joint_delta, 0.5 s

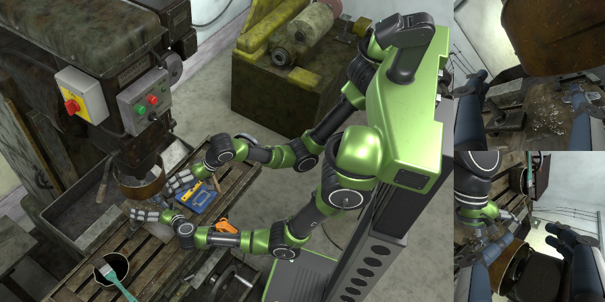R joints -41 26 98 -7 -97 -16, 594 222 235, 63 65 -43, 11 47 88, 51, tips 0 -35 145, 12 34 147, -12 33 146. L joints 12 11 70 76 -49 -21, 734 240 78, 100 -3 2, -2 -88 -47, 126, tips 0 76 145, 12 -74 147, -12 -74 147. Torso joints 767. Base. Camera 147 871 1355, 24 -60 -77, -93 -38 1

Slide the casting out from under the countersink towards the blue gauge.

R498578384388517090501t500500500i500500500m500500500 L549402619477447511500t500503499 B500500500
